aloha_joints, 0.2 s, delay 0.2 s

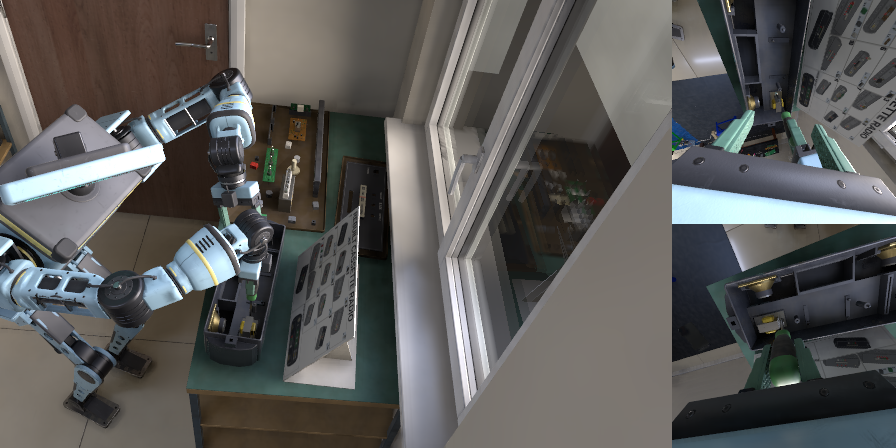R joints 134 -3 -83 57 95 -103 -135, 575 35 217, 2 -2 -100, -26 96 -3, 30. L joints 156 46 -97 115 -76 72 163, 498 135 289, 37 -30 -88, 93 11 36, 80. Torso joints 335. Base. Camera 943 -758 1461, -15 65 -75, 92 36 13
[2.718, 0.808, -1.691, 2.007, -1.328, 1.249, 2.851, 0.73, 2.334, -0.048, -1.445, 0.986, 1.655, -1.792, -2.353, 0.27, 0.335, 0.000, 0.000, 0.000]

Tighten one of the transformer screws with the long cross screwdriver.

[2.712, 0.809, -1.694, 2.008, -1.332, 1.244, 2.851, 0.73, 2.321, -0.051, -1.450, 0.957, 1.653, -1.781, -1.461, 0.00, 0.337, 0.000, 0.000, 0.000]
